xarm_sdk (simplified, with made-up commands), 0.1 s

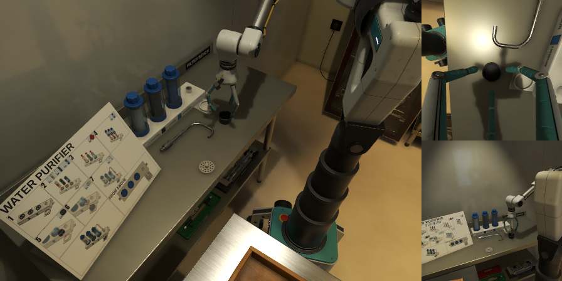R 417 -220 61, 0 0 -100, 70 -72 0, 76, tips 0 -44 200, 39 22 199, -38 22 200. Base. Camera 270 683 884, 15 -65 -74, -97 -23 0
arm.set_servo_cartesian([417.0, -219.9, 61.5, 180.0, 0.0, 44.1])
arm.set_gripper_position(369)
arm.move_thumb(0.0, -44.3, 199.7)
arm.move_index(38.8, 22.2, 199.2)
arm.move_middle(-38.1, 22.2, 199.6)
base.move(0.0, 0.0, 0.0)

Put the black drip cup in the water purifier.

arm.set_servo_cartesian([417.1, -219.9, 61.7, 180.0, 0.0, 44.1])
arm.set_gripper_position(370)
arm.move_thumb(0.0, -44.8, 199.1)
arm.move_index(38.8, 22.3, 199.2)
arm.move_middle(-38.6, 22.2, 199.1)
base.move(0.1, -0.2, 0.0)
